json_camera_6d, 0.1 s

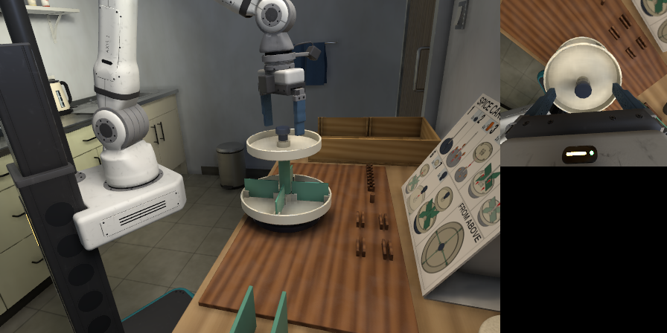R 74 -94 707, 10 93 37, 50 27 -82, 110. Base. Camera 428, -8 -92 -38
{"arm": {"position": [0.074, -0.094, 0.707], "rotation": [0.862, -0.263, 0.432, 0.496, 0.272, -0.824], "gripper": 0.110}, "base": [0.000, 0.000, 0.000]}

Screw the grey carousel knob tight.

{"arm": {"position": [0.066, -0.131, 0.694], "rotation": [0.852, -0.328, 0.407, 0.486, 0.208, -0.849], "gripper": 0.109}, "base": [0.000, 0.000, 0.000]}
